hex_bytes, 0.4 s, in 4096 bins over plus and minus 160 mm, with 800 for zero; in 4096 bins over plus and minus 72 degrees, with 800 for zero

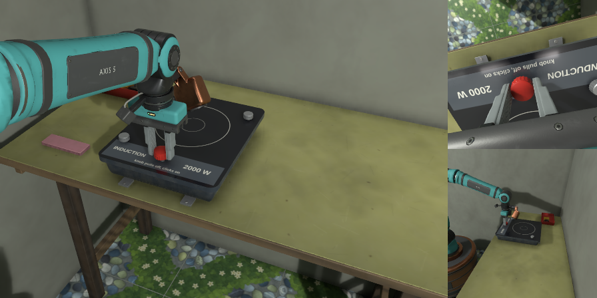R -127 553 738, 0 100 0, -93 0 38, 33. Base. Camera 639, 1 59 80, 100 -1 0

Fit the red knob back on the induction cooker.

7F87FB889800800800CA2800800800
